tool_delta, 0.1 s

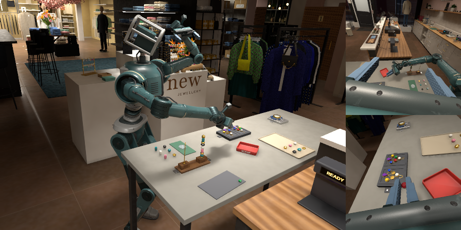R 341 581 1331, 58 56 60, 72 0 -70, 13. L 102 132 1568, 38 29 -88, -92 13 -36, 110. Base. Camera 697, 1 37 93, 100 -3 0

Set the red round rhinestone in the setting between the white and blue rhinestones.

R496476549503500498497 L500500500 B500500500
